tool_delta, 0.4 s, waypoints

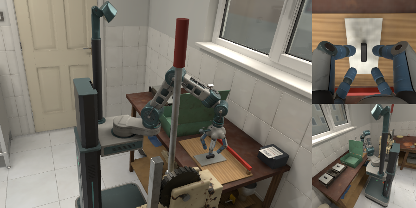R 383 832 1133, 0 100 1, 38 0 93, 53, tips 0 -36 157, 37 0 157, 0 36 158, -37 0 157. Base. Camera 915, 4 45 89, 100 -8 0

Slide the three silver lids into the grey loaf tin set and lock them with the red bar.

R500500521500499500491t500505500i495500500m500495500r505500500 B500500500
